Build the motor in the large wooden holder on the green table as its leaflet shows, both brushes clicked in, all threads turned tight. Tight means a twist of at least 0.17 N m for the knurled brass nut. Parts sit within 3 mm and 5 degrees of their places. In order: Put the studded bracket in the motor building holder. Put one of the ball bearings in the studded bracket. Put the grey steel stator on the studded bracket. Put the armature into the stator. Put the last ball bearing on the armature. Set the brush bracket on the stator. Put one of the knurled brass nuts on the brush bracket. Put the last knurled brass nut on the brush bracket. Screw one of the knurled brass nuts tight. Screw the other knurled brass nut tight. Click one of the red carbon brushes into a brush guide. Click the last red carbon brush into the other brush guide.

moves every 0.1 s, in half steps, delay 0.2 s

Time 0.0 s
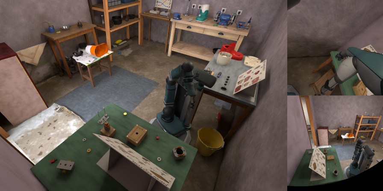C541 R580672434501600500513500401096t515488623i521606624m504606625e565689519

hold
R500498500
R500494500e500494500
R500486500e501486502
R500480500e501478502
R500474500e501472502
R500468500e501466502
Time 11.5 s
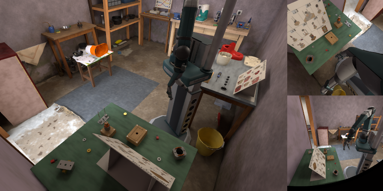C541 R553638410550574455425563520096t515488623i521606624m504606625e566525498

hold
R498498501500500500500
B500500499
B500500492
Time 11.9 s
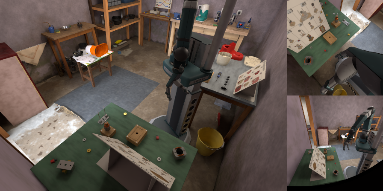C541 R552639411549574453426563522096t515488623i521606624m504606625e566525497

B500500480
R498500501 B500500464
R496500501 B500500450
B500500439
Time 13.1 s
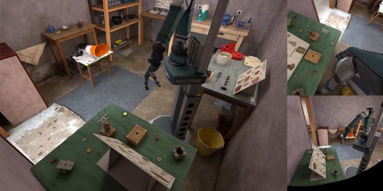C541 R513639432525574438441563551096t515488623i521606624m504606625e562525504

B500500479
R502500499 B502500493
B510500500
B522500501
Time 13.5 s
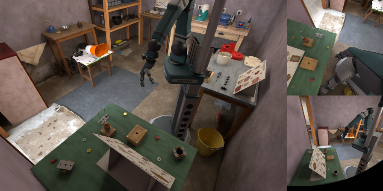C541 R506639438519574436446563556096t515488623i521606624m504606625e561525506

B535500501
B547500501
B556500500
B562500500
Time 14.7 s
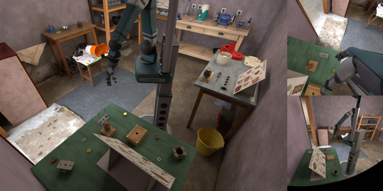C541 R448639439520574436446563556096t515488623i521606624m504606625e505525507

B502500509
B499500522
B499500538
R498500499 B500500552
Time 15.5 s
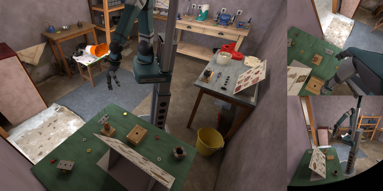C541 R460639426532574441436563544096t515488623i521606624m504606625e500525503

R500500500 B500500567
B500500558
B500500546
B500500531
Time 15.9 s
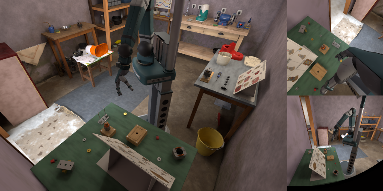C541 R477639416543574448429563531096t515488623i521606624m504606625e501525500

R498500501 B500500515
R496500501
hold
hold
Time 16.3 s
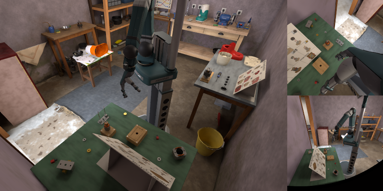C541 R483639414546574451427563527096t515488623i521606624m504606625e502525499

hold
R496502499501494502500t500509501i500491501m500491500 B500500500
R489506499503488503500t500512501i500488501m500488500
R479510498505480505500t500513501i500487501m500488500
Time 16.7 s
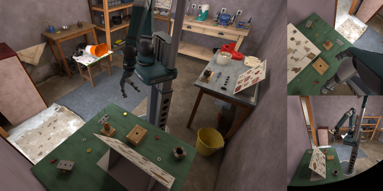C541 R483639414546574451427563526096t515488623i521605624m504606625e502525499

R472516495506472507500t500512500i500489500m500488500
R463522493509462510500t500504500i500498500m500499500
R452528492509452510500t500515500i500491500m500495500
R442536493511440511500t500504500i500499500m500498500
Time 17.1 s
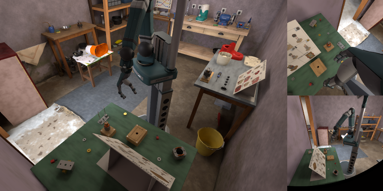C541 R478642414550578462421559516070t515504624i521589626m504590625e500525495

R436540494514432513500t501516499i500490500m500493499
R431546498515422510500t500497500i500500499m500497500
R428548501515416510500i500501500m500498500
R426550503515414508500
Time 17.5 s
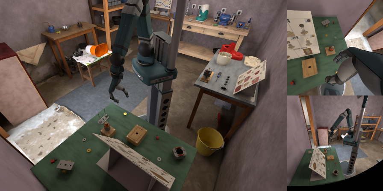C541 R465651414553585499417552478052t516516624i521582626m504586625e490530479

R427550507514412507500
R432550510512412505500
R435550513511412503500
R436548517511414501500
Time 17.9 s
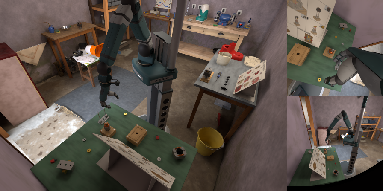C541 R451661416540585534438552442061t515509625i521585626m504585625e481535470

R441546518508418500500
R449542520506428500500
R456536520506438498500
R463528518504450499500
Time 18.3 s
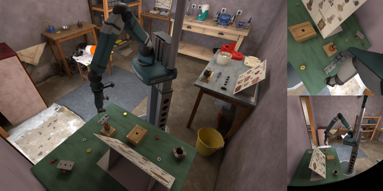C541 R437671420512582556481557420061t515509625i521585626m504585625e471544462

R471522514504460499500
R482518511502472499500
R489512507502482499500
R495506504
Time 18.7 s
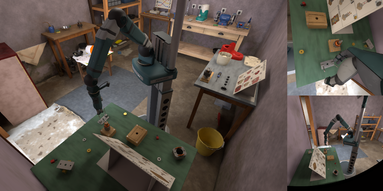C541 R429676424493580559509560420061t515509625i521585626m504585625e465549459

R498502501500498500500
hold
hold
R499514502
R497532503
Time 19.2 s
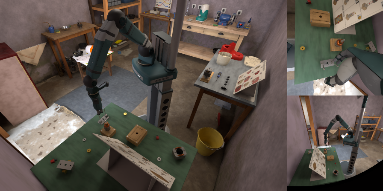C541 R428678424490580559514560421061t515509625i521585626m504585625e463550458

R497546503
R501552502
R501552502
R500548500
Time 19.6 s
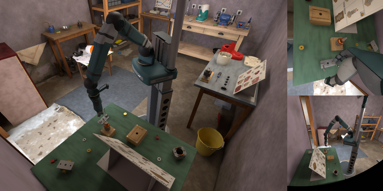C541 R428685425490580559514560421061t515509625i521585626m504585625e460555455

R499534498500504500500
R499520498500512500500
R498508499500522500500
R496502499498530501500
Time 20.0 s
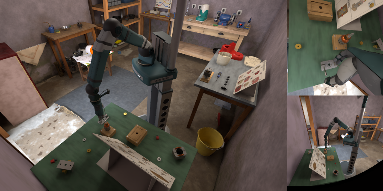C541 R428693425491580560513560421061t515509625i521585626m504585625e458560453

R496500499498536501500
R496500499500540500500
R496498499500542500500
R494498500500540500500
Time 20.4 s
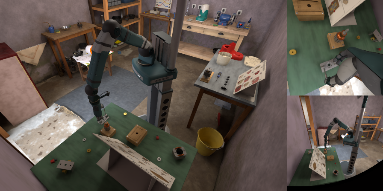C541 R428694425502580560497560420061t515509625i521585626m504585625e457561453

R494500500500540500500
R496500501500540500500
R496500501500540500500
R496500501500540500500
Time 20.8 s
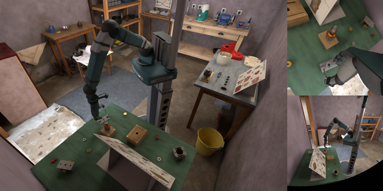C541 R427694424520580557473560425061t515509625i521585626m504585625e455562454

R494500502500540500500
R494500502500538500500
R496500501500530500500
R498500501500520500500
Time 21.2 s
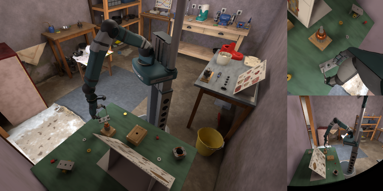C541 R427694424536580548452560436061t515509625i521585626m504585625e454562455

R500500500500510500500
hold
hold
R500500500500506500500
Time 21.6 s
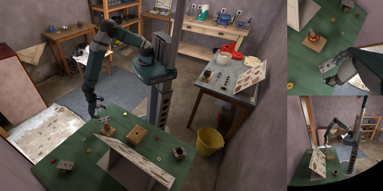C541 R427694424544580542443560445061t515509625i521585626m504585625e453562455

R498500501500512500500
R499500502500512500500
R499500502500510500500
R498500501500508500500
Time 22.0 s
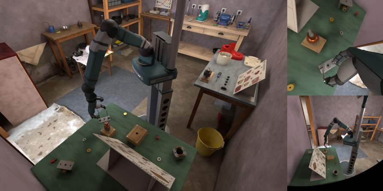C541 R427694424546580540440561448061t515509625i521585626m504585625e453561456

hold
R500500500
hold
hold
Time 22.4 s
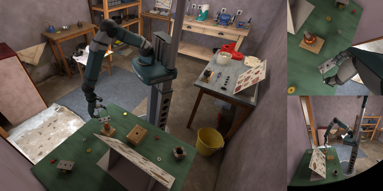C541 R426694424547580538438561451061t515509625i521585626m504585625e453561456

R500498500498502501500
R500498500500506500500
R498500501500508500500
R498500501500506500500
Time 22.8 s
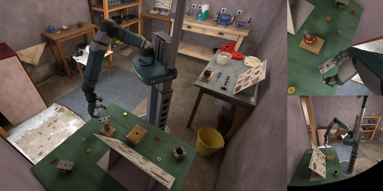C541 R427694424548580537437560451061t515509625i521585626m504585625e453561456

R501500502500504500500
hold
R500500500
hold
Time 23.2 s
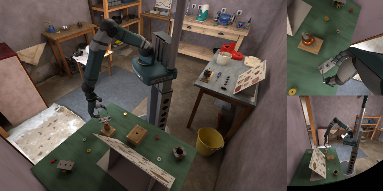C541 R427694424549580535435560454061t515509625i521585626m504585625e453561456

hold
R500498500500494500500
R502492499500488500500
R502474499500484500500
R502456499500484500500
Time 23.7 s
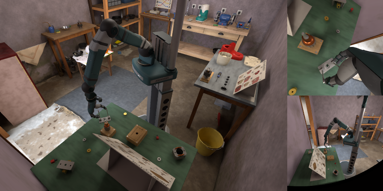C541 R426694424549580536436560453061t515509625i521585626m504585625e453561456

R502440499500490500500
R500432500500496500500
R500442500
R500460500
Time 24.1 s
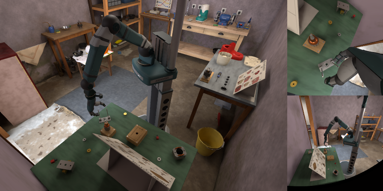C541 R427686424545580540440560447061t515509625i521585626m504585625e456556458

R500480500
hold
hold
hold
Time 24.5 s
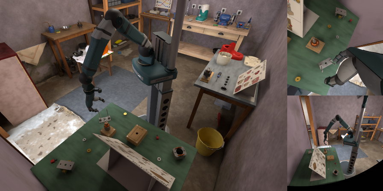C541 R427677424545580540441560446061t515509625i521585626m504585625e460551462

Rt500499500i500501500m500499500
Rt500495500i499506500m500489498
Rt500487500i497513500m501467479
Rt500483499i495514499m501462461
R500498500t500484498i495513498m501474456
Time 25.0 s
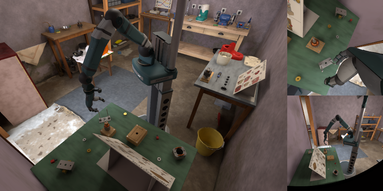C541 R427677424545580540441560446062t515506625i521589626m504578624e460551462

Ri497508498m500490471
Rm501498488
Rm501499496
hold
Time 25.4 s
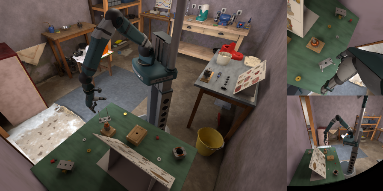C541 R427676424545580540441560446072t515488623i515606624m505544576e460551462

R501494502499502502500t500507502i500498501
R501480504495504505500t500513504i500491503m500500497
R504462505492508508500t500506502i500497501m500500499
R506446509487514512500t500509502i500490503m500500498
R507432511478522518500t500495499i500501500m500500501
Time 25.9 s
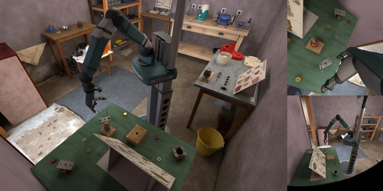C541 R427675424544581539439558446065t515493625i515603625m506543574e461549463

R508420512471528524500i500503499
R508424514466530526500
R508442514463530525500
R505472511465528522500
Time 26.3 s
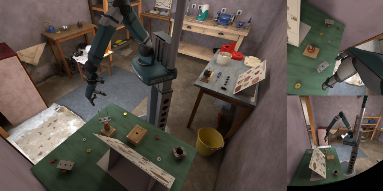C541 R428661425537591520425542449061t515494625i515598626m506543574e472537474

R504502507468526519500
R502532508471520514500
R502558506476516513500
R502584506480514510500
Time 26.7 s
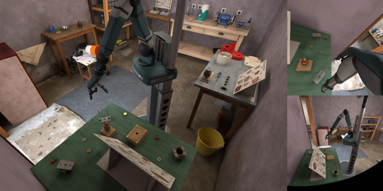C541 R428655426520597486409513460064t515492624i515599626m506544574e481531483

R501604504484510509500
R501616504487508506500
R501620502493504504500
R499612502495502504500
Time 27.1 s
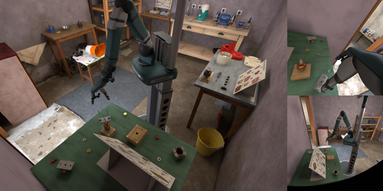C541 R429671427513595473406503467065t515491624i515599626m506544574e470538474

R499600502
R499580502
R501558502
R501536502
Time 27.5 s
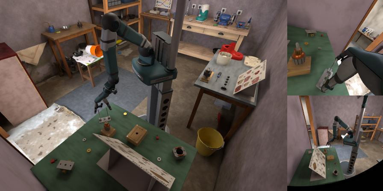C541 R429696427510594469405500469065t515491624i515599626m506544574e452561458

hold
hold
hold
hold
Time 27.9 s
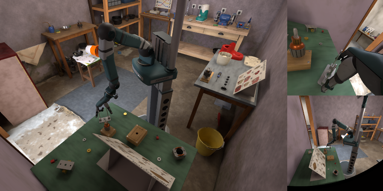C541 R429703427510594468405500469065t515491624i515599626m506544574e449566456

R500512500
R500524500
R500532500499502498500
R500532500
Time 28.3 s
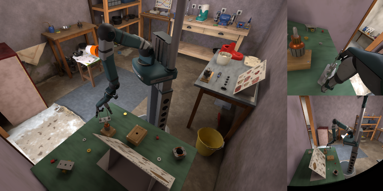C541 R429704427510594468405500469065t515491624i515599626m506544574e449567455

R501528502500500500500
R501522502
hold
R500504500
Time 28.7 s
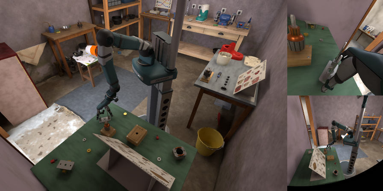C541 R429711427510594468405500469065t515491624i515599626m506544574e446574453

hold
Rt500511500i499491499
Rt501512500i500491500
Rt500510499i500492498
Rt500502501i500500501
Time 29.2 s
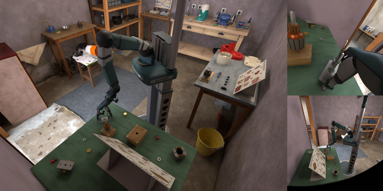C541 R429711427510594468405500469056t515498625i515594626m506544574e446575452

Rt500507502i500493502m500500497
Rt501511502i501488502
Rt501513501i501486501m500500497
Rm500500497
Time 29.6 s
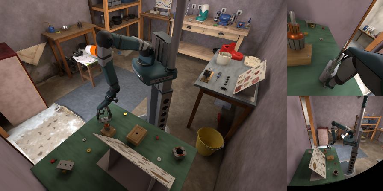C541 R429711427510594468405500469051t515501625i515592626m506544572e446575453

Rt500513500m500500497
Rm500500497
Ri500487500m500500497
hold
Rt501513501m500500497
hold
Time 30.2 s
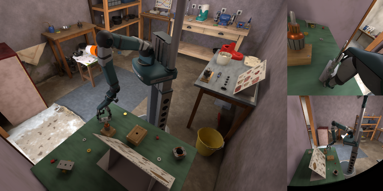C541 R429711427510594468405500469051t515501625i515591626m506544567e446575453

hold
R500484500m500501498
R500470500
R508462500500498500500
R522460498500496500500
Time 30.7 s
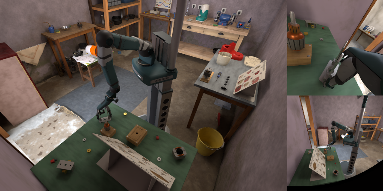C541 R429710427510594468405500469051t515501625i515591626m506544564e446574453

R548458493500490500500
R571456487502482499500
R586460473502476499500
R589468455500472500500
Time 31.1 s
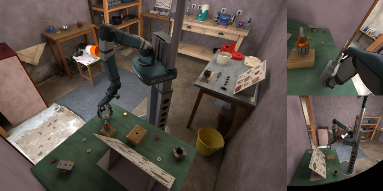C541 R433702426511594469406500466051t515501625i515591626m506545563e451565454

R588478437500470500500
R587484425500468500500
R588490420500468500500
R591494422499468498500
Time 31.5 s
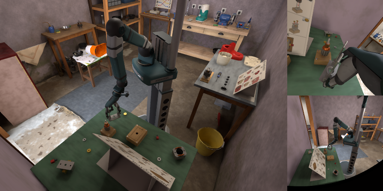C541 R451695419517595472414500449051t515501625i515591626m506545563e464558449

R594498425499470498500
R597500430500470500500
R599504438500470500500
R593506446500474500500
